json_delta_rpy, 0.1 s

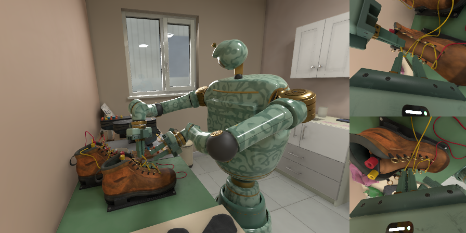R 524 -152 954, 10 24 -97, -92 -35 -18, 4. L 469 -124 948, 89 -18 -41, -41 1 -91, 26. Base. Camera 710 511 1280, -47 -85 -22, -87 49 -3

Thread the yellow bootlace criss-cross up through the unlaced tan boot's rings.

{"right": {"position": {"x": -1.2, "y": -3.2, "z": -2.3}, "rotation": {"roll": 2.5, "pitch": 1.9, "yaw": -4.7}, "grip": 0.00}, "left": {"position": {"x": 3.2, "y": -0.9, "z": 1.2}}}
